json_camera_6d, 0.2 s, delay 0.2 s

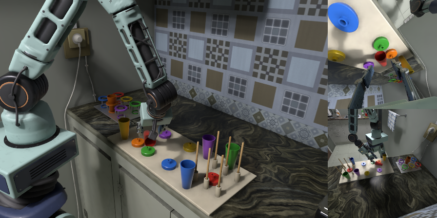R -50 80 959, -15 43 89, -98 7 -20, 63. Base. Camera 560, 2 -91 -42
{"arm": {"position": [-0.050, 0.080, 0.959], "rotation": [0.151, 0.900, -0.408, -0.976, 0.072, -0.204], "gripper": 0.063}, "base": [0.000, 0.000, 0.000]}

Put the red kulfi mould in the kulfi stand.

{"arm": {"position": [-0.049, 0.085, 0.962], "rotation": [0.151, 0.900, -0.409, -0.976, 0.071, -0.205], "gripper": 0.063}, "base": [0.000, 0.000, 0.000]}
